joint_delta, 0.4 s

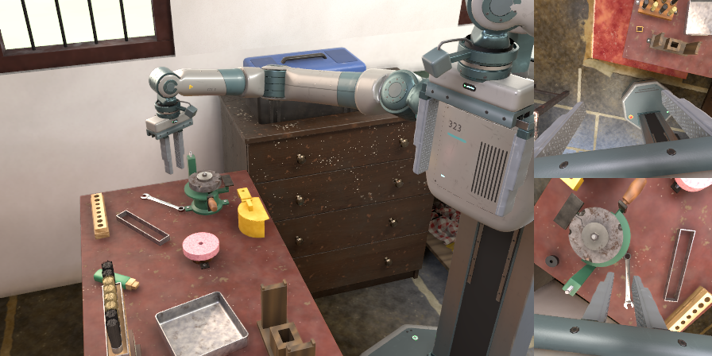R joints 31 77 -17 80 -103 102 73, 481 -722 141, 1 1 -100, 98 19 1, 31. L joints 149 33 -117 93 -42 99 -129, 501 201 546, 0 0 -100, 0 -100 0, 128. Torso joints 660. Base. Camera 1123 572 972, -51 -68 -52, -79 61 -1

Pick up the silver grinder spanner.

R607402428275381448251500 L501500500501501500501500 B500500500
